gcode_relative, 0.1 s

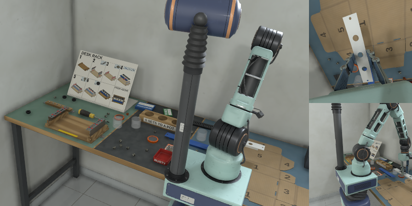R 460 -4 120, 9 -5 -99, -100 -1 -9, 43. Base. Camera -982 -105 962, 83 32 -45, 40 -91 9

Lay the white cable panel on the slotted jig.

G91 G1 X0.0 Y0.0 Z0.0 A0.0 B0.0 C0.0 S33.3
M100 (base) 0.0 12.5 0.0
